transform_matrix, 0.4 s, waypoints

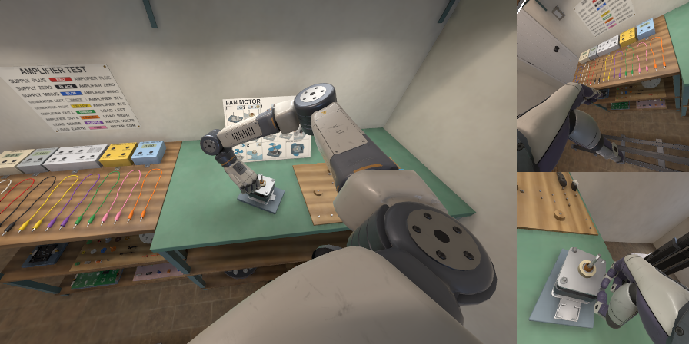R 465 -264 82, -3 -10 -99, -96 -28 6, 0, tips 18 35 106, 19 56 108, 6 44 71, -10 40 62, -21 39 57. L 381 400 386, 0 0 -100, -100 0 0, 96, tips 15 12 123, 21 -106 124, 4 -106 125, -13 -107 122, -28 -104 102. Base. Camera 115 -47 611, 55 -40 -73, -59 -81 0
right matrix: 0.285 -0.958 -0.031 0.465 -0.955 -0.281 -0.099 -0.264 0.086 0.058 -0.995 0.082; gripper: 0.000; thumb: 0.018 0.035 0.106; index: 0.019 0.056 0.108; middle: 0.006 0.044 0.071; ring: -0.010 0.040 0.062; little: -0.021 0.039 0.057
left matrix: 0.001 -1.000 0.000 0.381 -1.000 -0.001 -0.001 0.400 0.001 0.000 -1.000 0.386; gripper: 0.096; thumb: 0.015 0.012 0.123; index: 0.021 -0.106 0.124; middle: 0.004 -0.106 0.125; ring: -0.013 -0.107 0.122; little: -0.028 -0.104 0.102
base: 0.000 0.000 0.000

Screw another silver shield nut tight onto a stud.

right matrix: -0.634 -0.773 -0.033 0.468 -0.768 0.634 -0.096 -0.263 0.095 -0.036 -0.995 0.082; thumb: 0.018 0.043 0.102; index: 0.021 0.047 0.103; middle: 0.006 0.044 0.066; ring: -0.010 0.041 0.058; little: -0.021 0.040 0.053
left matrix: 0.001 -1.000 0.000 0.380 -1.000 -0.001 0.000 0.400 0.000 0.000 -1.000 0.386
